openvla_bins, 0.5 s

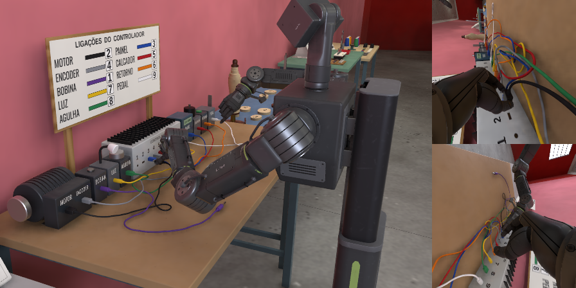R 29 -91 1733, -57 70 43, -30 31 -90, 14, tips 12 21 104, 13 58 105, 6 36 62, -8 34 55, -18 33 50. L -197 59 1631, -66 56 50, -39 32 -86, 9, tips 12 -24 105, 13 -54 105, 6 -38 52, -9 -36 47, -18 -36 43. Base. Camera 652, 2 -94 -33

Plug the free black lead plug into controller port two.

128 128 128 128 128 128 45 128 128 128 128 128 128 128 128 128 128 128 128 128 128 128 128 127 127 128 128 128 0 128 128 128 128 128 128 128 128 128 128 128 128 128 128 128 128 128 128
